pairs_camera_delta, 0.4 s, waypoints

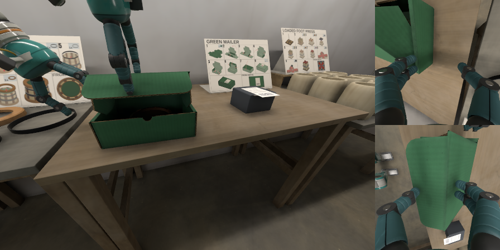R -119 -102 258, -4 72 69, -24 -68 69, 69, tips 0 -44 145, 12 42 147, -12 42 147. L -299 -65 346, 44 71 55, -87 49 6, 80, tips 0 49 146, 12 -48 147, -12 -48 147. Base. Head -15 31. Camera 993, 0 -86 -52

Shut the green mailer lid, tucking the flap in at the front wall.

R: position x=+0 y=+0 z=+0 grip=+1 thumb thumb_x=+0 thumb_y=+0 thumb_z=+0 index index_x=+0 index_y=+0 index_z=+0 middle middle_x=+0 middle_y=+0 middle_z=+0 | L: position x=+12 y=+20 z=+18 grip=+1 thumb thumb_x=+0 thumb_y=+0 thumb_z=+0 index index_x=+0 index_y=+0 index_z=+0 middle middle_x=+0 middle_y=+0 middle_z=+0 | base forward=+0 left=+0 turn_left=+0.0 | head pan=+0.1 tilt=+0.0
